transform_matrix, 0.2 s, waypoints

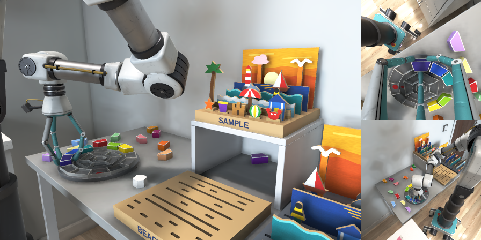R 312 109 36, 0 0 -100, 100 10 0, 42, tips 0 -26 199, 22 12 198, -27 15 200. Base. Camera -278 -513 346, 91 35 -24, 35 -94 -2
matrix: -0.095 0.995 0.002 0.312 0.995 0.095 -0.001 0.109 -0.001 0.002 -1.000 0.036; gripper: 0.042; thumb: 0.000 -0.026 0.199; index: 0.022 0.012 0.198; middle: -0.027 0.015 0.200
base: 0.000 0.000 0.000

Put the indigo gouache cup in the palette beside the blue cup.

matrix: -0.113 0.994 0.002 0.318 0.994 0.113 -0.001 0.110 -0.001 0.002 -1.000 0.058; gripper: 0.048; thumb: 0.000 -0.031 0.199; index: 0.027 0.015 0.198; middle: -0.030 0.017 0.200
